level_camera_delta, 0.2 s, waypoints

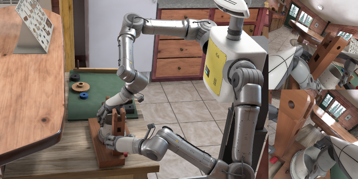R -47 1035 1411, -1 100 0, -97 -1 -25, 92, tips 10 -3 135, 25 104 137, 7 105 136, -11 102 131. L -16 1027 1298, -21 42 88, 97 1 22, 72, tips 11 -7 134, 25 -95 135, 6 -95 135, -12 -96 131. Base. Camera 1163, 3 52 86, 100 -5 0

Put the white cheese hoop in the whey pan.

R499505501500500500485t495533501i498485502m499485500r500496501 L500500500500500500499t500500500i500500500m500500500r500499500 B500500500
